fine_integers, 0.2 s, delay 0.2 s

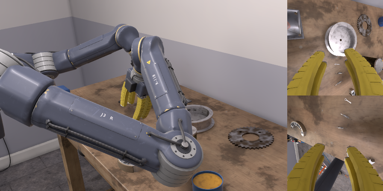R 449 -280 146, 9 43 -90, -27 -86 -44, 51. L 684 -243 144, 12 -57 -81, -35 -79 50, 45. Camera -330 -960 616, 72 58 -38, 59 -80 -10
44922,-28026,14581,-26601,3879,-361,5115,68395,-24287,14446,25177,-4070,3003,4544

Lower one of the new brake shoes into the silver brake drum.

41745,-27618,11558,-26877,9851,1768,5010,70846,-26964,7969,25224,-3852,3071,4431
